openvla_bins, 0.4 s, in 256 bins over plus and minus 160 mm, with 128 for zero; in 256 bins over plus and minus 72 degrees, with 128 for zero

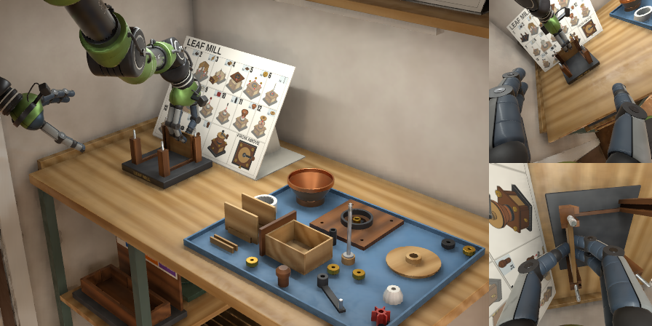R -159 -71 1988, -6 94 35, -68 21 -70, 0, tips 0 -8 144, 12 9 145, -12 9 145. L -399 -98 1755, 70 15 70, 30 82 -48, 126, tips 0 75 145, 12 -74 147, -12 -74 147. Base. Camera 880, -3 -90 -44

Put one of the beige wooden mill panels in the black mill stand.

128 128 128 128 128 128 8 128 109 138 128 148 139 128 148 139 128 128 128 128 128 128 255 128 128 128 128 128 128 128 128 128 128 128 128
